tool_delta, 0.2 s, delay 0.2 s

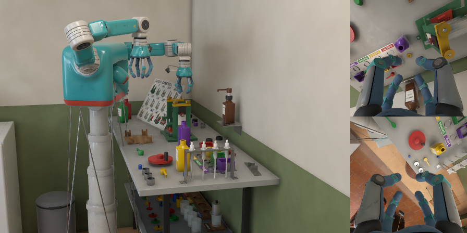R -150 228 1956, -1 100 0, 36 0 -93, 41, tips 0 -27 124, 27 0 123, 0 27 123, -27 0 123. L 48 356 2333, 0 100 1, -54 -1 84, 40, tips 0 27 123, 27 0 123, 0 -26 123, -27 0 123. Base. Camera 646, 0 21 98, 100 0 0

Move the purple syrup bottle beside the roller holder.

R501501500500500500501t500499500i499500501m500500500r499500500 L499500500500500500499t500499500i500500500m500499500r500500500 B505505415
